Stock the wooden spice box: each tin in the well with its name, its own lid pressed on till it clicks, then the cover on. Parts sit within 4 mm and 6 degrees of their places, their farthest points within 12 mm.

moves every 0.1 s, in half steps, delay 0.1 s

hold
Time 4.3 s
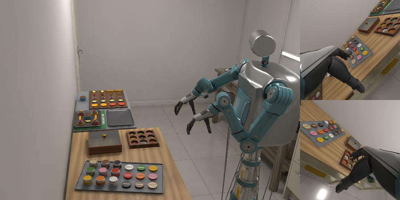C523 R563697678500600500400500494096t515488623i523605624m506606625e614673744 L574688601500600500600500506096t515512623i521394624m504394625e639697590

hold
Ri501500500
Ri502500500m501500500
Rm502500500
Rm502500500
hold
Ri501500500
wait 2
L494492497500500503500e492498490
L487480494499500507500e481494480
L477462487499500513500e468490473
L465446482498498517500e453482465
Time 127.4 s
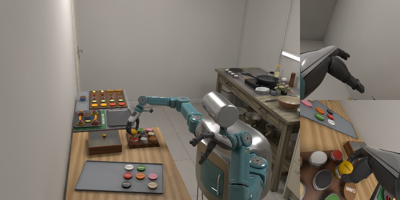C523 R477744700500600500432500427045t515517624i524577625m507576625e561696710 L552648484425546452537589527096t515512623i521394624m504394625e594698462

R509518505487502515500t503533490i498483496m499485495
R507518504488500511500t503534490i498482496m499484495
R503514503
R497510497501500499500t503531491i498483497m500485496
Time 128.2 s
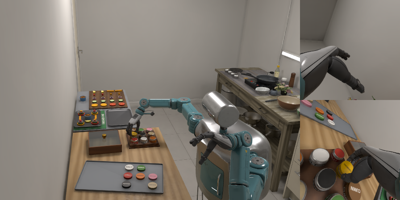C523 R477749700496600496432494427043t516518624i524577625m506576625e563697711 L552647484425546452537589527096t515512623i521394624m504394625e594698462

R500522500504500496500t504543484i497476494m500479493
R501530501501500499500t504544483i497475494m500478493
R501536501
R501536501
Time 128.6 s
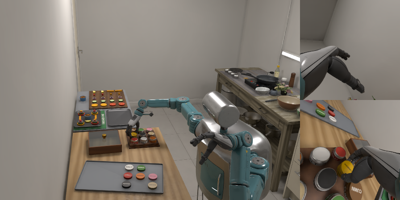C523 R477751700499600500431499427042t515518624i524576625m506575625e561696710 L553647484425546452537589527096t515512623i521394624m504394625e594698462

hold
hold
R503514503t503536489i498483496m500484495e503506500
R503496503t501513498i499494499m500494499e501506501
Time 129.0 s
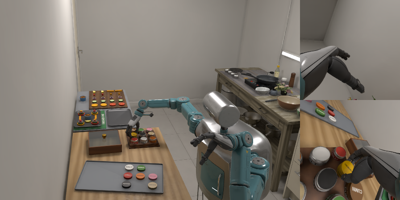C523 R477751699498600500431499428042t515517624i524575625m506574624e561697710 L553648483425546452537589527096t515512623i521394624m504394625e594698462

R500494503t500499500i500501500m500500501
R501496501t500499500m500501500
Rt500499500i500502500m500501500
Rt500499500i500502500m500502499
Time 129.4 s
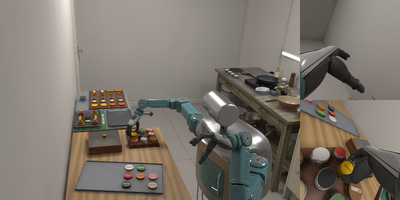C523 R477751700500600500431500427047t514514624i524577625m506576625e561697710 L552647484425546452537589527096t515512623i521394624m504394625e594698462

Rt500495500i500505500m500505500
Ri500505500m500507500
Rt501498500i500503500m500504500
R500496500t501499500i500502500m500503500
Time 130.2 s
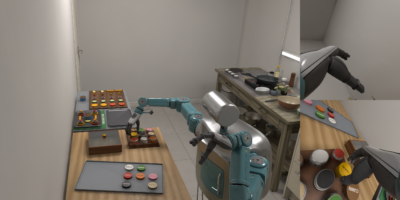C523 R477746700500600500431500427059t515510624i524583625m506584625e562697711 L552647484425546452537589527096t515512623i521394624m504394625e594698462

R501452425
R499474400
R499490388
R500494387
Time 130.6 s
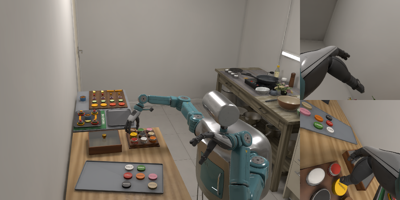C523 R477736682500600501431500427059t515509624i524584625m506584625e561694710 L552647484425546452537589527096t515512623i521394624m504394625e594698462

R500498387e476502494
R500500387
R500500387
R500500387
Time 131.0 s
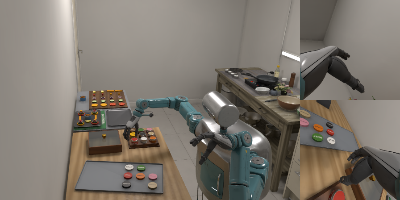C523 R477736658500600501431501427059t515509624i524584625m506584625e554694709 L552648484425546452537589527096t515512623i521394624m504394625e594698462

R500500387
R500502387
R499502388
R499502388
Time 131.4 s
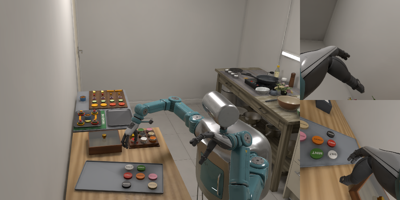C523 R477736637500600501431500427059t515509624i524584625m506584625e544694705 L552647484425546452537589527096t515512623i521394624m504394625e594698462

R500508387
R500516390
R501528395e429510438
R499542402
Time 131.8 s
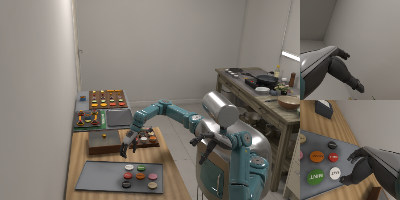C523 R477737613500600501431501427059t515509624i524584625m506584625e527697694 L552647484425546452537589527096t515512623i521394624m504394625e594698462

R501552425
R500558452
R500550476
R501536490
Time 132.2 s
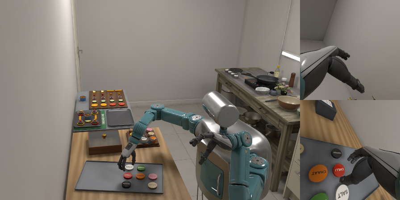C523 R477748597500600501431501427060t515509624i524584625m506584625e517700683 L552648484425546452537589527096t515512623i521394624m504394625e594698462

R500518497
R500506500
hold
hold
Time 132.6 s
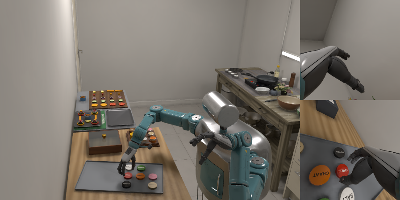C523 R477753595500600500431500427060t515509624i524584625m506584625e516702682 L552647484425546452537589527096t515512623i521394624m504394625e594698462

R500516503t500502500i500499500m500498500
R499532504t500505500i499497500
R500536503t500502500i500499500
R500530500
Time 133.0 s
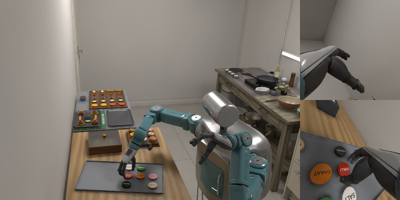C523 R477756596500600500431500427057t515511624i524583625m506583625e517703683 L552647484425546452537589527096t515512623i521394624m504394625e594698462

R500518500
hold
hold
Rt500502500i500497500m500498500
Rt500508500i500491500m500492500
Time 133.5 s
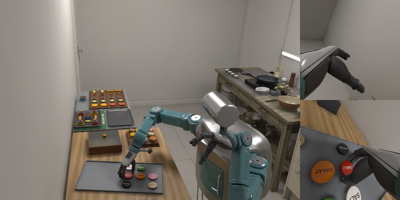C523 R477760596500600500431500427055t515512624i524582625m506582625e517704683 L552647484425546452537589527096t515512623i521394624m504394625e594698462

Rt500511500i500488500m500488500
Rt500503500i500496500m500496500
R500500500t500505499i499499500m500501500
Rt501512498i499497499m500499499
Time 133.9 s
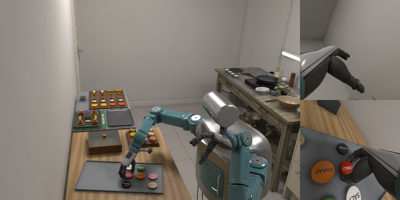C523 R477760596500600500431500427046t515515625i524576626m506576625e517704683 L552647484425546452537589527096t515512623i521394624m504394625e594698462

R500496500t501517497i499495499m500496498
R499482504t501514498i499493499m500494498
R499462513t501515497i499490498m500491498
R502448537t501515498i499490499
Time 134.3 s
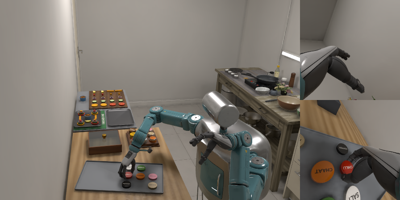C523 R477758596500600500431500427045t515518624i524577625m506577625e517704683 L552648484425546452537589527096t515512623i521394624m504394625e594698462

R505444563m500492499
R504452588
R503466600
R504480606
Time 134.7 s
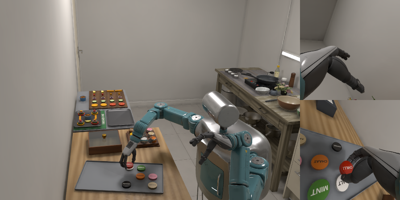C523 R477748609500600500431500427044t515517624i524576625m506576625e525699692 L552647484425546452537589527096t515512623i521394624m504394625e594698462

R502490607
R502496607
R504500609e577486540
R504500609e569492531
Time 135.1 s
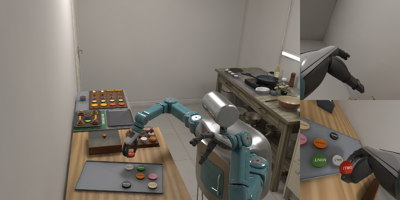C523 R478745634500600500431500427044t515517624i524576626m506576625e546694705 L552647484425546452537589527096t515512623i521394624m504394625e594698462

R503500610e566496525
R504500609
R504500609
R502500607
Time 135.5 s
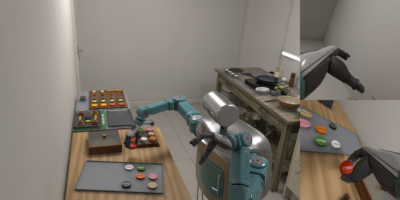C523 R479745657500600500431500427044t515517624i524576626m506576625e559693710 L552648484425546452537589527096t515512623i521394624m504394625e594698462

R504500603
R503500592
R502500575
R501502555
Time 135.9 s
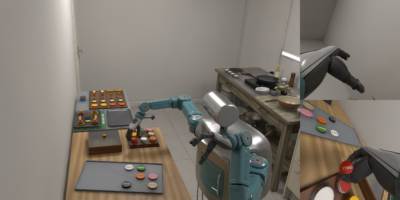C523 R480744678500600500431500427044t515517624i524576626m506576625e565693711 L552647484425546452537589527096t515512623i521394624m504394625e594698462

R502500537
R501500517
R500500506
hold
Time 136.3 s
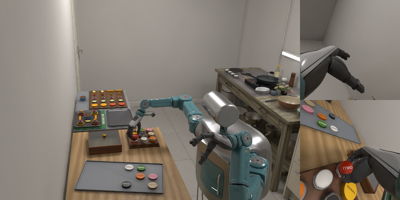C523 R480745684500600500431500427044t515517624i524576626m506576625e565693711 L552647484425546452537589527096t515512623i521394624m504394625e594698462

hold
R504508501492500509500t502520496i499490498m500492498
R507516504484500515500t502529493i498485497m500487496e531522504
R506518505488500511500t503530492
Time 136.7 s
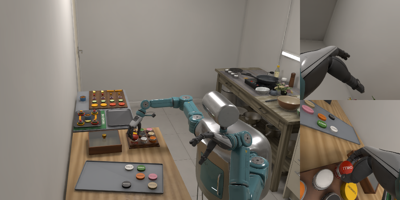C523 R481746685496600496431495427044t515517624i524576625m506576625e567694711 L552648484425546452537589527096t515512623i521394624m504394625e594698462

R501514501t503531492i498484497m500486496
R496510496501500499500t503530492
R494508495504500496500
R494508495510500492500t502527493i499485497m500487496
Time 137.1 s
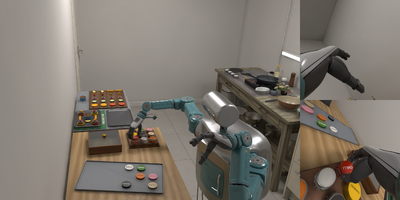C523 R481749684494600494432492427043t515518624i524576625m506576625e568696711 L552647484425546452537589527096t515512623i521394624m504394625e594698462

R496512496514500488500t503531491i498483496m499485495
R500518497t504542485i498477494m499480493
R500522500t504543484i497476494m499479493
R501526501501500499500t504544483i497476494m500479493
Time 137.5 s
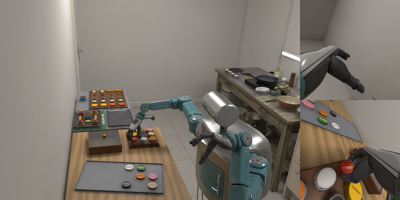C523 R480751684499600500431499427042t515518624i525576625m506575624e565694711 L552647484425546452537589527096t515512623i521394624m504394625e594698462

R501536501t505544483
hold
R503532503
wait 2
R503510503t502524495i499488498m500489498
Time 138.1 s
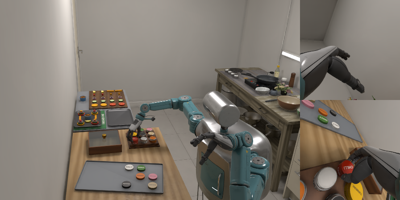C523 R480752684498600500431499427042t515518624i524575625m506575624e565694711 L553648484425546452537589527096t515512623i521394624m504394625e594698462

R503494503t500501500i500499500m500499500
R501492501t500499500i500501500m500501500
Rt500499500i500501500
Rt500499500i500502500m500502500
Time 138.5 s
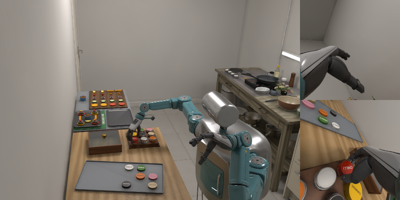C523 R480751684500600500431500427047t514515624i524577625m506576625e565694711 L552647484425546452537589527096t515512623i521394624m504394625e594698462

Rt500499500i500503500m500502500
Rt500494499i499506500m500507500
Rt501496500i499504500
Rt501498500i500501500m500503501
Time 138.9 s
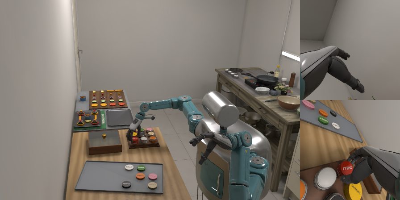C523 R480750684500600500431500427052t514513624i524580625m506579625e565694711 L552647484425546452537589527096t515512623i521394624m504394625e594698462

R500498500t501498500i500502500m500503501
R500482500t500499500m500501501
R500462497
R502444486500498500500
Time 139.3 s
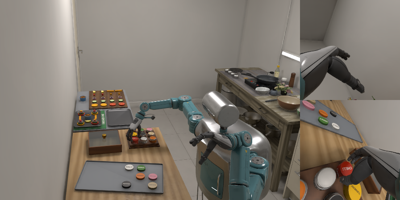C523 R480749684500600500431500427059t515510624i524583625m506584625e565694711 L552647484425546452537589527096t515512623i521394624m504394625e594698462

R507436469500494500500
R514450440500488500500
R518472414500484500500e493504499
R521488400500482500500
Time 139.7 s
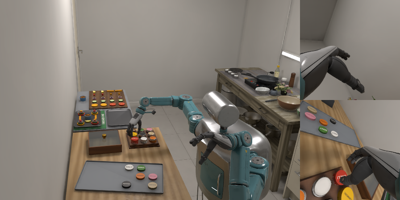C523 R482737677500600500435500424060t515509624i524584625m506584626e565692711 L552647484425546452537589527096t515512623i521394624m504394625e594698462

R520494397499482499500
R522498398499482499500
R522500398497482500500
R522502398499482501500
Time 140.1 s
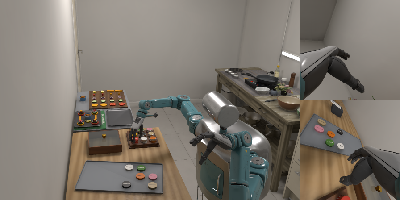C523 R486736656500600501445501416060t515509624i524584625m506584626e560693710 L552647484425546452537589527096t515512623i521394624m504394625e594698462

R522506398500480500500
R522510398500480500500
R522520401499482499500
R521532408499484499500
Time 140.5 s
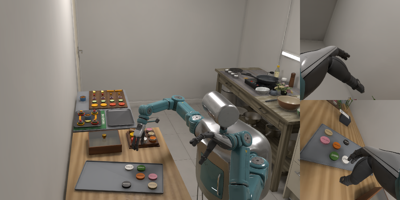C523 R492737632500600501459501409060t515509624i524584625m506584626e546693706 L552647484425546452537589527096t515512623i521394624m504394625e594698462

R517544418500486500500
R514552440499488501500
R510554463
R503544481500496500500
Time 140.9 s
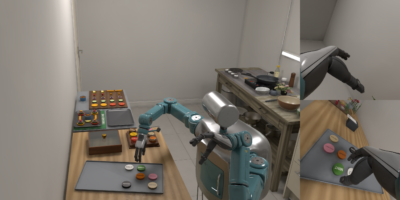C523 R495747617500600500468500405060t515509624i524584625m506584626e537696701 L552648484425546452537589527096t515512623i521394624m504394625e594698462

R501532493500498500500
R501516499
R501506501
hold
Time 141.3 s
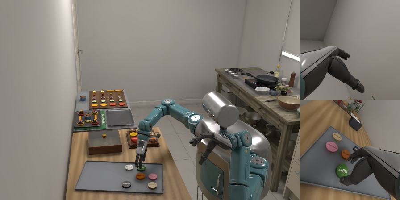C523 R495752615500600500469500405060t515509624i524584625m506584626e536697700 L552647484425546452537589527096t515512623i521394624m504394625e594698462

hold
R497516500t500501500
R497532500t500506500i500498500m500497499
R500536500t500502500m500498500
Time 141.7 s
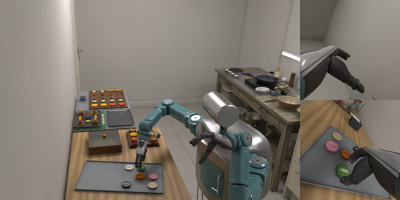C523 R495754615500600500469500405060t515509624i524584625m506584626e536697700 L552647484425546452537589527096t515512623i521394624m504394625e594698462

R500528500t500506500i500497500m500497500
R500516500t500499500i500499500m501500500
hold
Ri500501500m500501500
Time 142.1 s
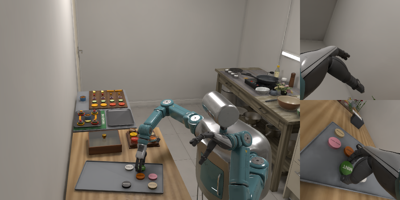C523 R495760615500600500469500405053t515514624i524581625m506581625e535698700 L552647484425546452537589527096t515512623i521394624m504394625e594698462

Rt500503500i500497500m500497500
Rt500509500i500492500m500491500
Rt500512500i500488500m500488500
Rt500502500i500499500m500499500
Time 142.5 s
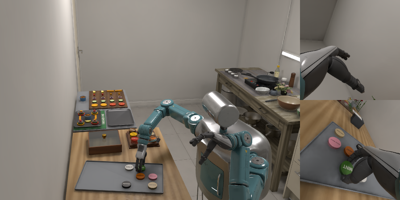C523 R495760615500600500469500405047t515516624i524578626m507577625e535698700 L552647484425546452537589527096t515512623i521394624m504394625e594698462

Rt501508499i500499499m499499499
Rt501515497i499497499m499497498
R499498501t501516497i499494499m500494498
R499480504t501516497i499491499m500492498
